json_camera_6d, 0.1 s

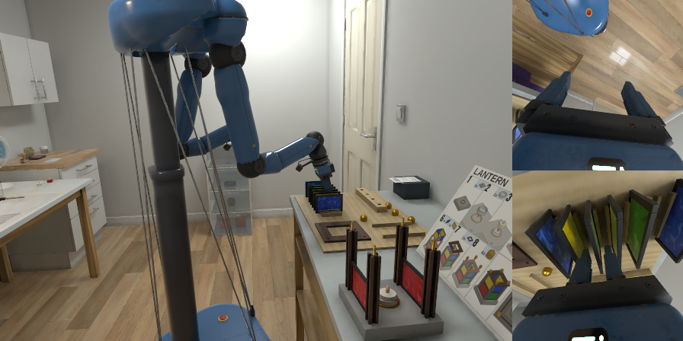R 298 88 1416, 30 92 25, -5 -24 97, 26. L -55 6 1661, 5 97 24, -36 -21 91, 94. Base. Camera 512, -5 -97 -24
{"right": {"position": [0.298, 0.088, 1.416], "rotation": [-0.952, 0.305, 0.028, -0.049, -0.242, 0.969], "gripper": 0.026}, "left": {"position": [-0.055, 0.006, 1.661], "rotation": [-0.932, 0.129, -0.339, -0.360, -0.207, 0.910], "gripper": 0.094}, "base": [0.000, 0.000, 0.000]}

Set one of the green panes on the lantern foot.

{"right": {"position": [0.298, 0.087, 1.416], "rotation": [-0.952, 0.305, 0.028, -0.049, -0.242, 0.969], "gripper": 0.000}, "left": {"position": [-0.055, 0.006, 1.661], "rotation": [-0.932, 0.129, -0.339, -0.360, -0.207, 0.910], "gripper": 0.094}, "base": [0.000, 0.000, 0.000]}
